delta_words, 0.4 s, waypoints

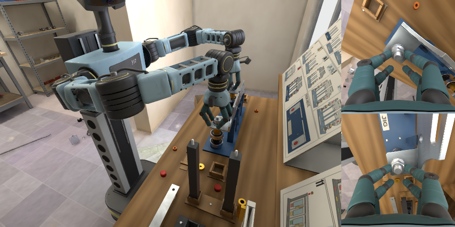R 127 398 530, 0 100 0, 83 0 -56, 22, tips 18 -19 131, 19 19 131, -19 18 131, -19 -17 131. L 254 398 810, 1 100 0, 17 0 -99, 22, tips 19 19 131, 19 -20 132, -19 -18 131, -19 18 131. Base. Camera 543, -5 55 83, 100 10 0

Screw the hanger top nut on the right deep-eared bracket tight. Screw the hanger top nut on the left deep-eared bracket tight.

R left 8 away 14 cw 51 close 19t500521490i500469484m500472487r500528486 L right 4 away 16 cw 50 close 19t500480491i500532483m500529486r500471486 B500500500
